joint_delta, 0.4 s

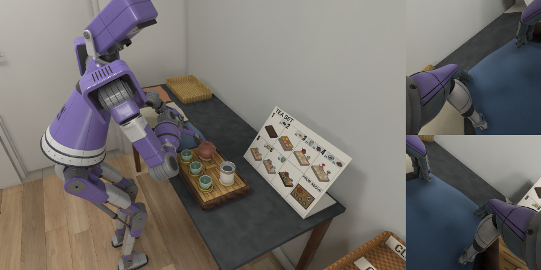R joints 45 27 -64 120 -5 -88 66, 391 -34 783, 2 -1 -100, 100 1 2, 96, tips 15 -12 123, 21 106 124, 4 106 125, -12 107 121. L joints 23 37 -34 128 1 -76 49, 387 150 783, 1 0 -100, -100 -2 -1, 96, tips 15 13 123, 21 -106 124, 4 -106 125, -12 -107 122. Torso joints 442. Base. Camera -50 -1039 1636, 38 72 -59, 89 -45 3

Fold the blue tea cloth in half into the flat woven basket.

R496500498491496511502500t500500500i500500500m500500500r500500500 L492498497491485518504500t500500500i500500500m500500500r500500500
